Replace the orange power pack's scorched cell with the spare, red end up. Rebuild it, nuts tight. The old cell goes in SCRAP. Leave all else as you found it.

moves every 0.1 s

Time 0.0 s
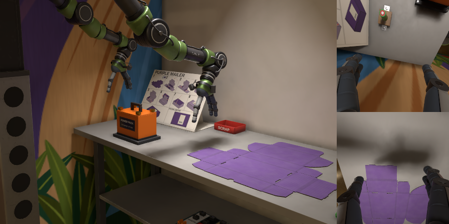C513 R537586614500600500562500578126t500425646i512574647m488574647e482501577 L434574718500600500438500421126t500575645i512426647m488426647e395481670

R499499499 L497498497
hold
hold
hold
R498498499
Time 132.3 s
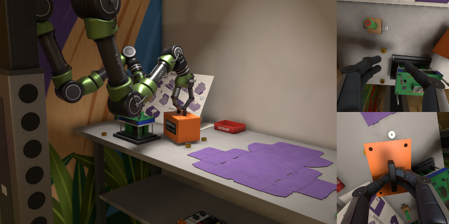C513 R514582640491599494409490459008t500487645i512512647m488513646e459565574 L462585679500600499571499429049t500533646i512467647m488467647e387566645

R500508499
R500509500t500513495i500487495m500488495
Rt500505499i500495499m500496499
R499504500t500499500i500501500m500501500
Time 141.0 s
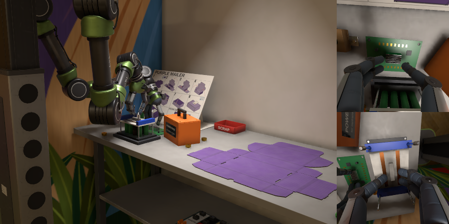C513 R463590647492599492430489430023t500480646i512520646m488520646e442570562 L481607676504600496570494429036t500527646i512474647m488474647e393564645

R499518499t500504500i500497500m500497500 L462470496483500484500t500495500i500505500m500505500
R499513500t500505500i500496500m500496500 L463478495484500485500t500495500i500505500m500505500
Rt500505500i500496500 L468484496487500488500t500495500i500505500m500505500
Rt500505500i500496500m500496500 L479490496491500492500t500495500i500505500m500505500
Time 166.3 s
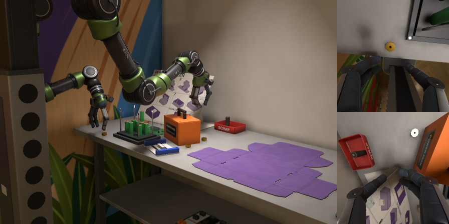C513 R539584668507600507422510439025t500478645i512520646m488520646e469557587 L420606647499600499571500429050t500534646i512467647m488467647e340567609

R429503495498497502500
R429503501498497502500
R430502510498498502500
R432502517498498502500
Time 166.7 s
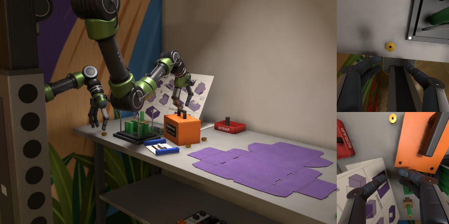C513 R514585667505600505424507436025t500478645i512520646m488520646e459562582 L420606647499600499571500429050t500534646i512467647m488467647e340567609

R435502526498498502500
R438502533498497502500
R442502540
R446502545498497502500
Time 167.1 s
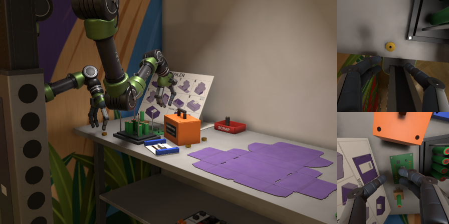C513 R494585676503600503425504434025t500478645i512520646m488520646e453562586 L420607647499600499571500429050t500534646i512467647m488467647e340567609

R449502549
R451502551499497502500
R452501552499497501500
R453502551499497501500
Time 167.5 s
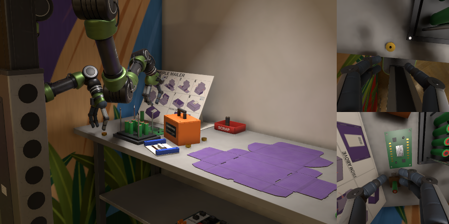C513 R478587692502600501427502432025t500478645i512520646m488520646e449556598 L420607647499600499571500429050t500534646i512467647m488467647e340567609

R457505547499498501500
R463511540499498501500
R474515528
R484518516500499501500
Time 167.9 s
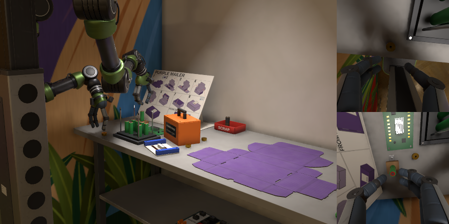C513 R466589705501600499429500430025t500478645i512520646m488520646e445548609 L420607648499600499571500429050t500534646i512467647m488467647e340567609

R493514507
hold
hold
hold
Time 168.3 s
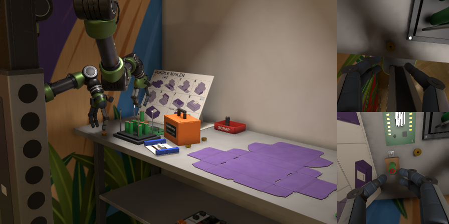C513 R464593708500600499429499430025t500478645i512520646m488520646e445547610 L420607647499600499571500429050t500534646i512467647m488467647e340567609

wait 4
R500499498
R501499498
hold
R501499498
hold
hold
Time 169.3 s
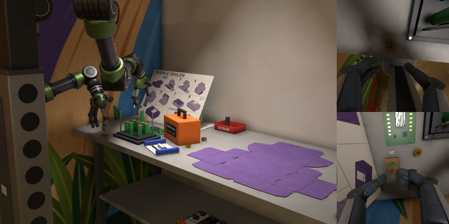C513 R464593707500600499429500430025t500478645i512520646m488520646e445547610 L420607647499600499571500429050t500534646i512467647m488467647e340567609

R502509499
R504518499501499500500
R504523499
R503521500t500503500i500497500m500497500
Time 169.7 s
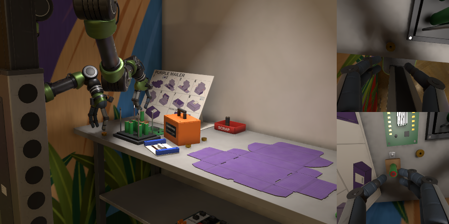C513 R465597707500600499429500429025t500478645i512520646m488520646e445548609 L420607647499600499571500429050t500534646i512467647m488467647e340567609

R502515500t500504500i500496500
R501509499t500504500i500496500m500497500
Rt500504500i500496500m500497500
Rt500504500i500496500m500497500
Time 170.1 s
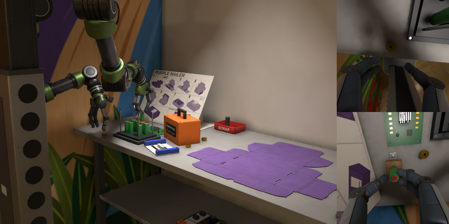C513 R466601708500600500429500429018t500482645i512517646m488518646e445548609 L420607647499600499571500429050t500534646i512467647m488467647e340567609

Rt500504500i500496500m500497500
R500499499t500499500i500496500m500501500
R500497499t500503499i500498499m500498500
R500496499t500509496i500494497m500494498
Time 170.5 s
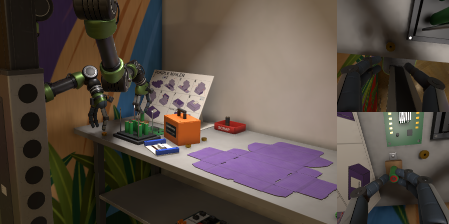C513 R466602708500600500429500429015t500483645i512514647m488517646e445548609 L420607647499600499571500429050t500534646i512467647m488467647e340567609

Rt500512495i500493497m500492497
R500496499t500510496
Rm500492497
Rm500491497
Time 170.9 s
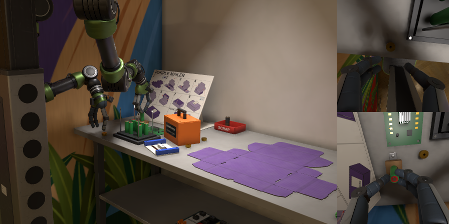C513 R466601708500600500429500429011t500486644i512512646m488516646e445548609 L420607647499600499571500429050t500534646i512467647m488467647e340567609

Ri500493498
Rt500510497
R500497499t500510496m500490497
R500488499
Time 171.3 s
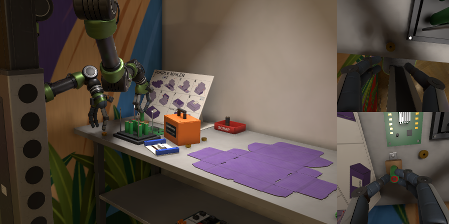C513 R466600708500600500429500429011t500486644i512512646m488516646e445548609 L420607647499600499571500429050t500534646i512467647m488467647e340567609

R500476497i500493497
R503466489500502500500t500511496i500492497m500489496
R506462477500504500500t500512495i500491497m500488496
R512467460500505500500t500513494i500491496m500487495
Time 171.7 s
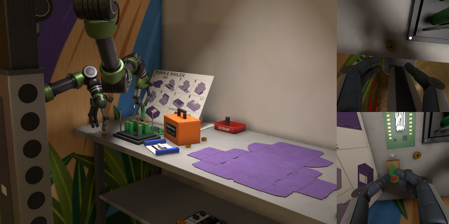C513 R467591704500600500428500431010t500487644i512512646m488516646e446549608 L420607648499600499571500429050t500534646i512467647m488467647e340567609

R516475446500506500500
R517482436500506500500
R515485432500507500500
R510486430499507500500
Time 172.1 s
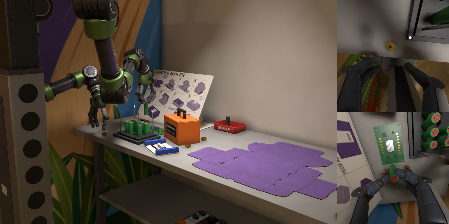C513 R472585685500600501423501436010t500487644i512512646m488516646e447558595 L420607647499600499571500429050t500534646i512467647m488467647e340567609

R504486429499507500500
R496486429499507500500
R489485430499507500500
R482485432499507500500
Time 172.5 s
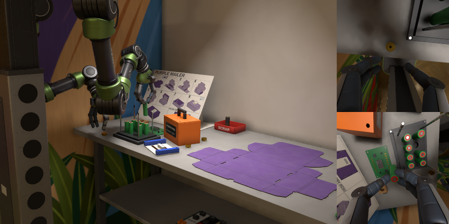C513 R471580664500600501419501442010t500487644i512512646m488516646e445565580 L420607647499600499571500429050t500534646i512467647m488467647e340567609

R477485434499507500500
R476490439499507500500
R477496446499506501500
R483505460499505501500
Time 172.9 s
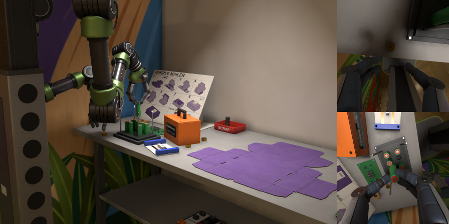C513 R464577645500600501415501448010t500487644i512512646m488516646e442569566 L420606647499600499571500429050t500534646i512467647m488467647e340567609

R489511475
R494511487499502500500
hold
hold
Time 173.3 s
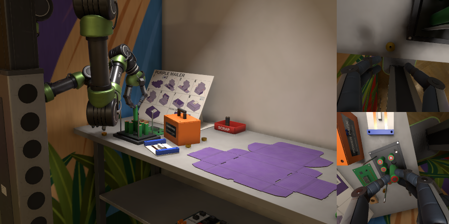C513 R463580641500600500414500450010t500487644i512512646m488516646e441570559 L420607647499600499571500429050t500534646i512467647m488467647e340567610

Rt500512495m500486494
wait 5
R499500500
hold
hold
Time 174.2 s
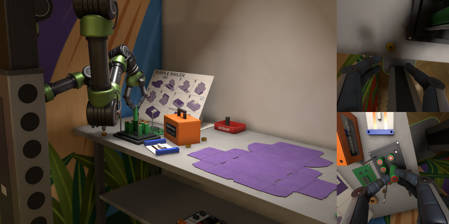C513 R462581641500600500413500450010t500487644i512512646m488516646e441570559 L420607647499600499571500429050t500534646i512467647m488467647e340567610

hold
R500506499500500502500
R500513499500500504500
R500521498500501504500
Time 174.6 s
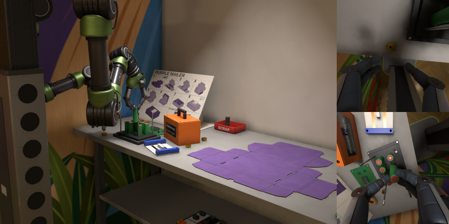C513 R462583641498600499414498450010t500487644i512512646m488516646e441570559 L420607647499600499571500429050t500534646i512467647m488467647e340567610

R500524498
R500527498
R499527499
R499525499
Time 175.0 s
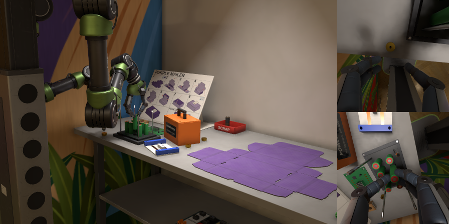C513 R463591641496600499413496451010t500487644i512512646m488516646e441571555 L420607647499600499571500429050t500534646i512467647m488467647e340567610

R499520499
R500514499
R500507499
hold
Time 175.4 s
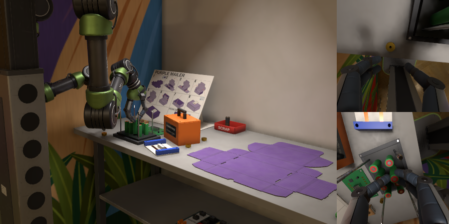C513 R462596641496600499413496451010t500487644i512512646m488516646e440571552 L420607647499600499571500429050t500534646i512467647m488467647e340567610

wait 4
R499500499
R500503499
R500505499500499501500
R500507499
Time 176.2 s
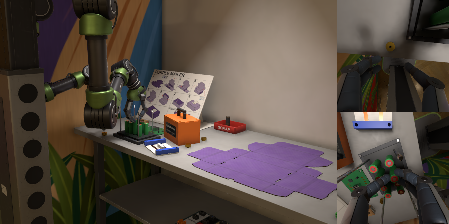C513 R463597641496600500413496450010t500487644i512512646m488516646e440571552 L420607647499600499571500429050t500534646i512467647m488467647e340567610

R500507499
R499507499
R499507499t500511496i500492497m500485494
R499507499
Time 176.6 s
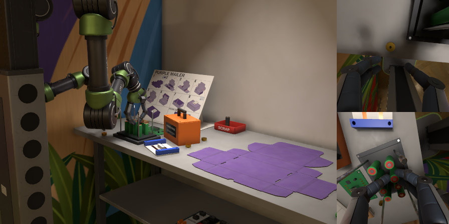C513 R463599641495600499414495450010t500487644i512512646m488516646e440571551 L420607647499600499571500429050t500534646i512467647m488467647e340567610

R500507499
R500507499
hold
hold
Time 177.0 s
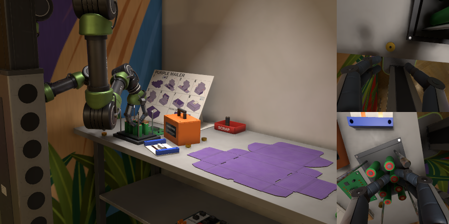C513 R463601641495600500414496450010t500487644i512512646m488515646e440571551 L420606647499600499571500429050t500534646i512467647m488467647e340567610

R500499499
hold
hold
hold
hold
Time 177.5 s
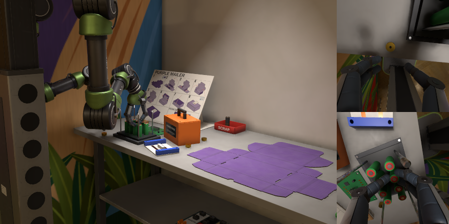C513 R463601641495600499414495450010t500486645i512512646m488515646e440571551 L420607647499600499571500429050t500534646i512467647m488467647e340567610

hold
R498500499t500508497i500495498m500490496
R497500498t500502499i500499499m500498499
Rt500499500i500501500m500501500
R497500498t500498500i500502500m500502500
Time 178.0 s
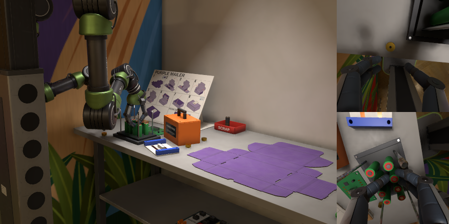C513 R462601640495600499414496450013t500485645i512513646m488517646e440571550 L420607647499600499571500429050t500534646i512467647m488467647e340567610

Rt500497500i500503500m500503500
Rt500497500i500503500m500503500
R499499499i500503500
Rm500499500
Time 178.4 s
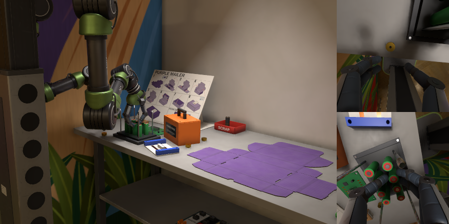C513 R462601640495600499414496450019t500482645i512516646m488520646e440571550 L420607647499600499571500429050t500534646i512467647m488467647e340567610

Ri500501500
hold
hold
R499487499i500499500
R500472499
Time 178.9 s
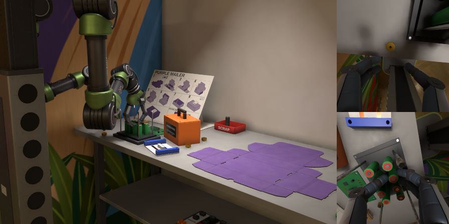C513 R462601640495600499414495450019t500482645i512517646m488518646e440571550 L420607647499600499571500429050t500534646i512467647m488467647e340567610

R501454497500501500500t500501500
R504443493499502500500t500499500i500502500
R512442482499502501500m500501500
R521450471499502501500i500503501
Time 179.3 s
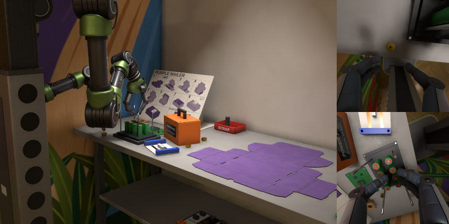C513 R463585639495600499413495451020t500481645i512517646m488518646e441571556 L420607647499600499571500429050t500534646i512467647m488467647e340567610

R530469459499502501500t500499501
R536489451499502501500
R539508446498503501500t500499500
R540519446
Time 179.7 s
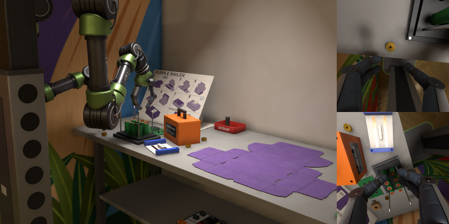C513 R474579625493600499412493453022t500480646i512519647m488519646e441571550 L420607647499600499571500429050t500534646i512467647m488467647e340567610

R539525446498503501500
R538528447
R537530448499502501500
R536533451499502500500
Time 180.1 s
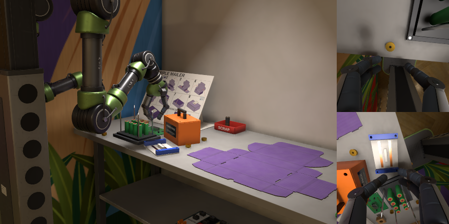C513 R486587609492600497411491455022t500480645i512519647m488519646e434570538 L420606647499600499571500429050t500534646i512467647m488467647e340567610

R530538460499502500500
R522542470499502500500
R513539482499502500500
R506532490
